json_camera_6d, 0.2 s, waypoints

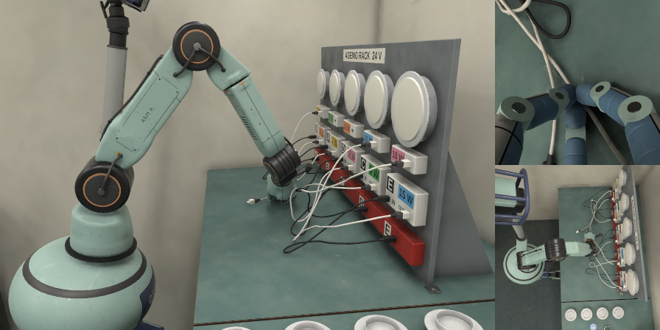R 109 99 1188, 8 42 90, -1 91 -43, 0, tips 0 -8 148, 8 2 147, -8 2 147. Base. Camera 1252, -4 -96 -29
{"arm": {"position": [0.109, 0.099, 1.188], "rotation": [0.996, -0.026, -0.081, -0.011, 0.905, -0.425], "gripper": 0.000, "thumb": [0.000, -0.008, 0.148], "index": [0.008, 0.002, 0.147], "middle": [-0.008, 0.002, 0.147]}, "base": [0.000, 0.000, 0.000]}

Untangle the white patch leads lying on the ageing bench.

{"arm": {"position": [0.097, 0.103, 1.180], "rotation": [0.997, -0.025, -0.079, -0.011, 0.904, -0.427], "gripper": 0.000, "thumb": [0.000, 0.000, 0.147], "index": [0.001, 0.000, 0.147], "middle": [-0.002, 0.002, 0.147]}, "base": [0.000, 0.000, 0.000]}
